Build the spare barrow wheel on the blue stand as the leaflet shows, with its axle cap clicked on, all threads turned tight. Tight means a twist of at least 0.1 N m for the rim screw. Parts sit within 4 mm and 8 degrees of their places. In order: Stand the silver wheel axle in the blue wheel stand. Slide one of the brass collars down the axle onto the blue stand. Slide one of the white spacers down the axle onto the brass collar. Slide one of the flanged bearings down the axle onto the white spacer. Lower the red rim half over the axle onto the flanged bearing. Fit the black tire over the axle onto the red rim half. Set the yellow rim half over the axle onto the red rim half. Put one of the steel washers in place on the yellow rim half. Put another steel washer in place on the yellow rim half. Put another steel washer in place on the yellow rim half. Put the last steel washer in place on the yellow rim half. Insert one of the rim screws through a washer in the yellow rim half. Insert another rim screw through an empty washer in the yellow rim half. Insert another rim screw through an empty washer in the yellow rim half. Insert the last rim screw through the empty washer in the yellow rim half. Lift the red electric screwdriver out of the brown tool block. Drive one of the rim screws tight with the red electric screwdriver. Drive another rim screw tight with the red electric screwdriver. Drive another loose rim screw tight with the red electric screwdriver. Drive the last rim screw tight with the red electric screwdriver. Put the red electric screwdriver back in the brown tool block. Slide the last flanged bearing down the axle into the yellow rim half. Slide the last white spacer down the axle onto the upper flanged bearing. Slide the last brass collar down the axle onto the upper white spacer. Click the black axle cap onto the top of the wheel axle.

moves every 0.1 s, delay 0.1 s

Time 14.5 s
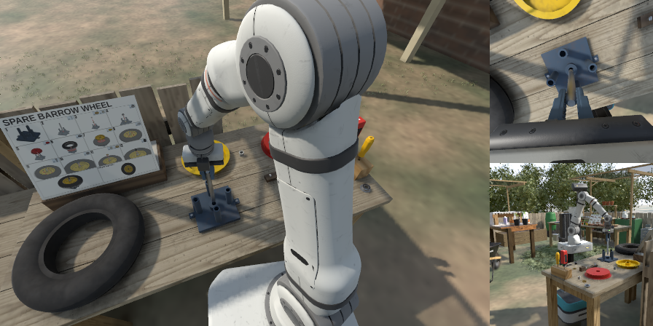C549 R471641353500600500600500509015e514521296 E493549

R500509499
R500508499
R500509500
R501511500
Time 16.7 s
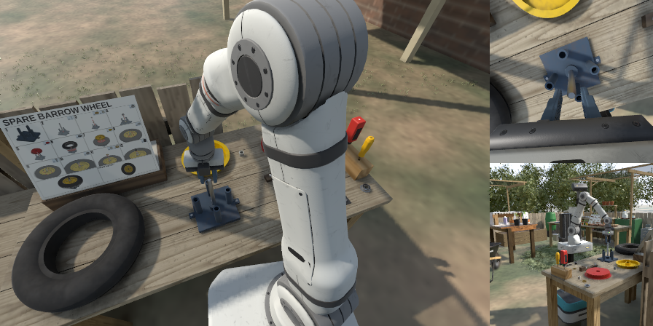C549 R471644354500600501600500510030e512522297 E493549

R539483511495500499500
R553498514493500499500
R559510516491500499500
R560517517491500499500
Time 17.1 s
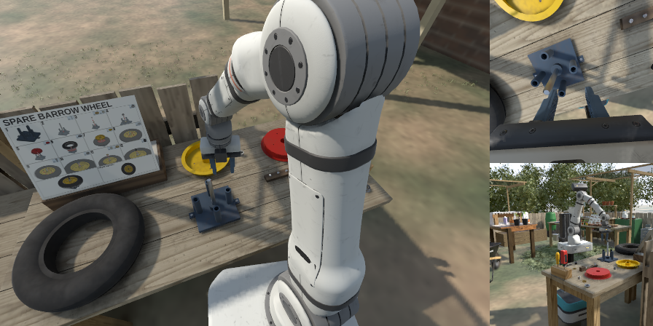C549 R486637358501600494600500510049e519520297 E493549

R559520517492500499500
R559522516492500499500
R558524516492500498500
R558525517492499498500
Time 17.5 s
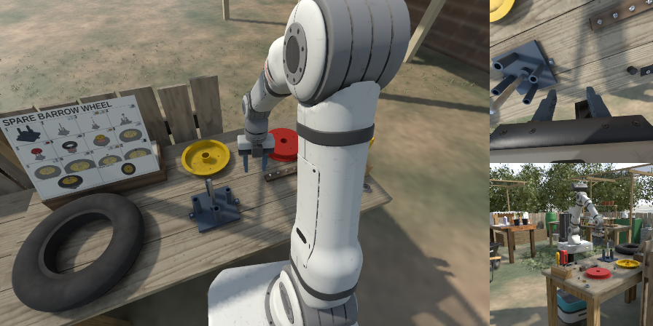C549 R512645365501598481600501509049e526524309 E493549

R558525517492499498500
R557526516492500499500
R557527516492500499500
R557527517493500498500
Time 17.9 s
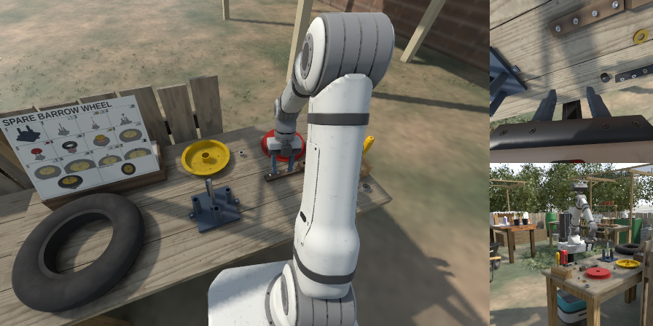C549 R537656373502595469600501510049e535533326 E493549

R557527517493500498500
R556528516492500498500
R553529515492500498500
R548529514494499499500
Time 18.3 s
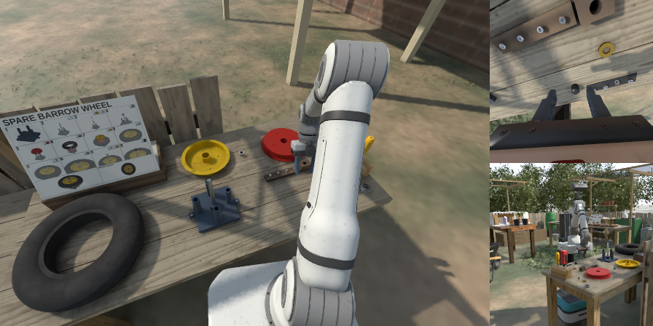C549 R561668380503591458600501509049e547547341 E493549

R538525511495499499500
R525519507
R512512504499500499500
R504505501
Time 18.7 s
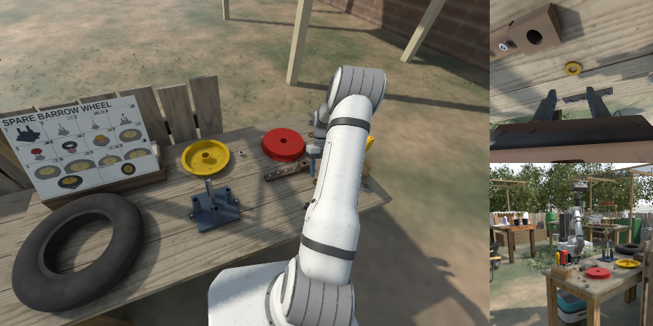C549 R578678384504587451600501510049e557561349 E493549

hold
hold
hold
R498508499
R498515499500500499500
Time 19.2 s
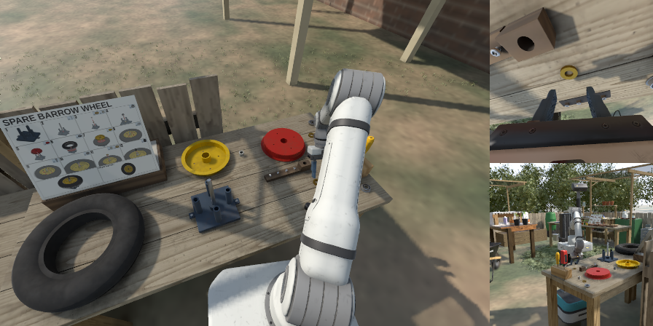C549 R579680385504587450600500510049e558562350 E493549

R498519499
R499518500
R500515500
R500511500
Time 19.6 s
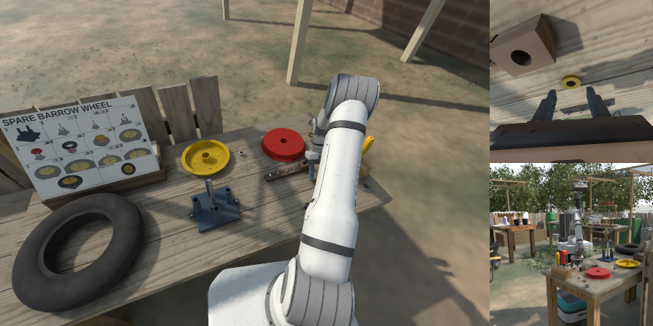C549 R578687384505587450600500510049e558567353 E493549

R500505500
hold
R500500500500500500478
hold
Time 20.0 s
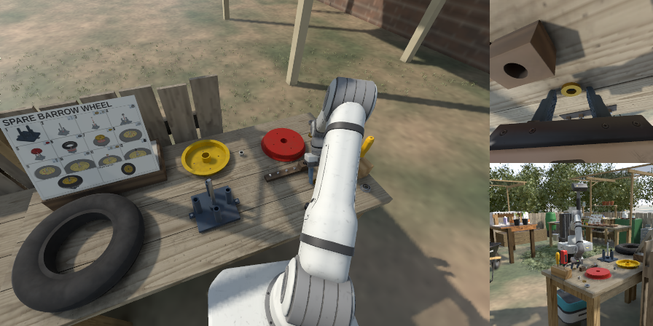C549 R578690384505587450600500510049e558569354 E493549

hold
hold
hold
hold
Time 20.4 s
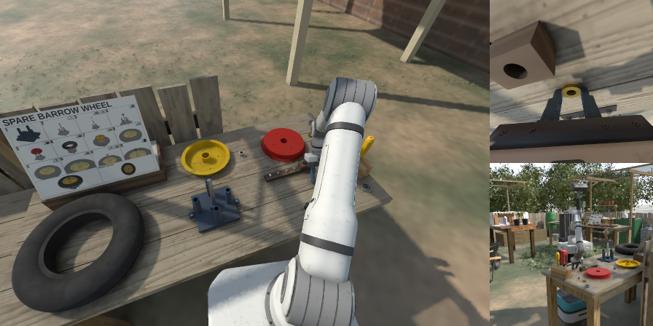C549 R578690385505587450600500510031e558569354 E493549

hold
R500500499500500500496
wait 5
R500495500
R498489499
R490481497500499500500
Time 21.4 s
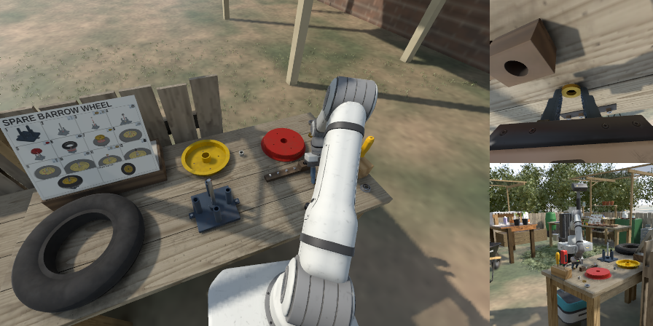C549 R578689384505587450600500510031e558568353 E493549

R481474495500498500500
R468470491500498500500
R458468487499497500500
R452469485499497500500
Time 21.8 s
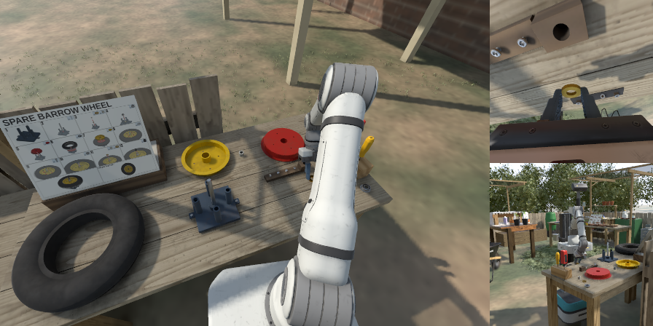C549 R568678381507587451599499513031e552559349 E493549

R449470485500497501500
R449472485500496501500
R449472485499497500500
R448473485499497500500
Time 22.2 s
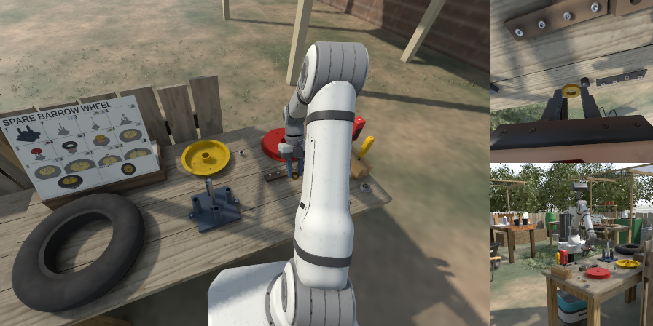C549 R546665375510587451598499518031e539546341 E493549

R448474485500497501500
R448474484500496501500
R447474484500496501500
R447475485499497500500
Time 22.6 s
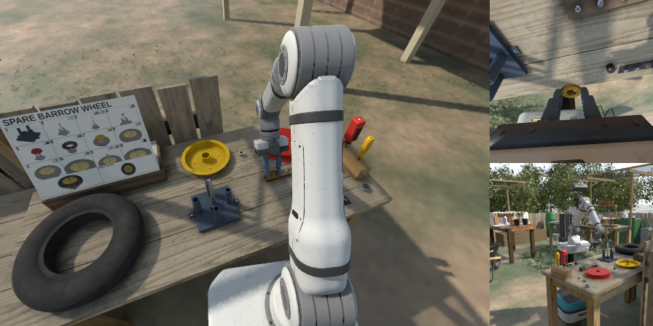C549 R523653368512587452597499524031e527537331 E493549

R447476485499497500500
R446477485500497501500
R446477485500497501500
R446479485500496501500
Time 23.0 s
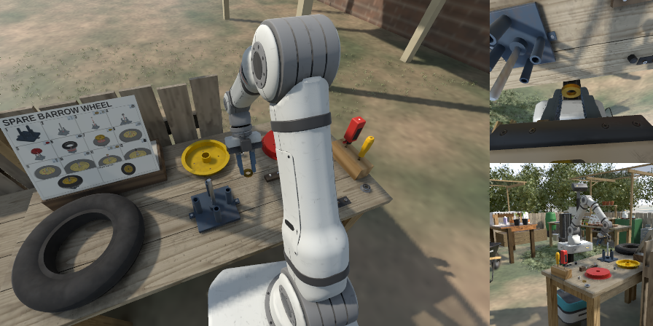C549 R500643361515587452596499529031e516532322 E493549

R446482485499496500500
R449489486499497500500
R456497488500498501500
R470504492500498501500
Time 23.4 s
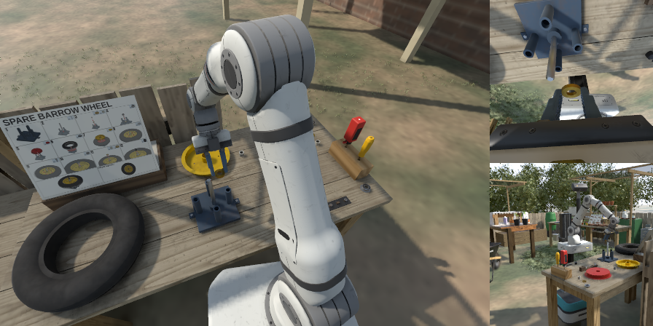C549 R477636354518586453594499534031e507531316 E493549

R483508495
R493506498
R498502500
hold
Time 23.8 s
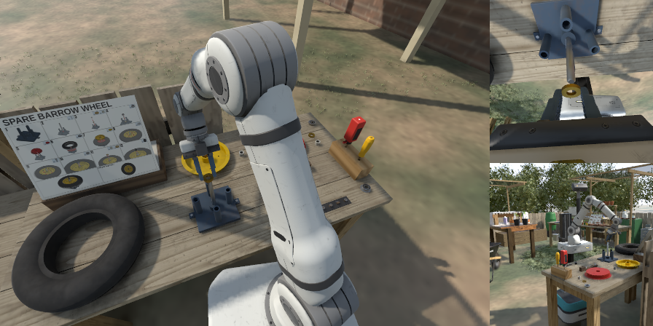C549 R471639352518586453593500535031e502533316 E493549

hold
R500505502
R501509504
R500510503
